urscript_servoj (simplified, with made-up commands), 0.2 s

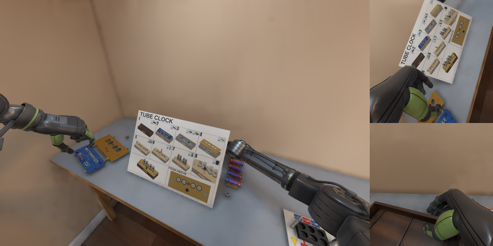R joints 72 17 -84 61 40 -36 100, 706 -9 831, 25 62 -74, 93 -37 1, 23, tips 15 28 124, 21 66 126, 4 66 126, -13 65 122, -28 68 110. L joints 91 99 -65 114 107 -76 -33, 365 428 1042, 18 19 -97, -69 72 1, 25, tips 15 -19 124, 15 -75 125, 6 -43 74, -10 -40 66, -21 -39 59. Torso joints 348. Base. Camera 110 21 1340, 84 18 -52, 21 -98 0
right: servoj([1.2503, 0.2956, -1.4622, 1.0686, 0.6899, -0.6283, 1.7484])
right: rq_move(194)
right: set_thumb([0.015, 0.028, 0.124])
right: set_index([0.021, 0.066, 0.126])
right: set_middle([0.004, 0.066, 0.126])
right: set_ring([-0.013, 0.065, 0.122])
right: set_little([-0.028, 0.068, 0.110])
left: servoj([1.5956, 1.7329, -1.1335, 1.9946, 1.8724, -1.3194, -0.5834])
left: rq_move(188)
left: set_thumb([0.015, -0.019, 0.124])
left: set_index([0.015, -0.075, 0.125])
left: set_middle([0.006, -0.043, 0.074])
left: set_ring([-0.010, -0.040, 0.066])
left: set_little([-0.021, -0.039, 0.059])
set_torso([0.348])
set_base([0.000, 0.000, 0.0000])

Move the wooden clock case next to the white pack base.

right: rq_move(213)
right: set_thumb([0.015, 0.032, 0.124])
right: set_index([0.021, 0.061, 0.125])
right: set_middle([0.004, 0.061, 0.126])
right: set_ring([-0.013, 0.059, 0.122])
right: set_little([-0.028, 0.062, 0.110])
left: set_thumb([0.015, -0.018, 0.124])
left: set_middle([0.006, -0.043, 0.075])
left: set_ring([-0.009, -0.040, 0.066])
left: set_little([-0.021, -0.039, 0.060])
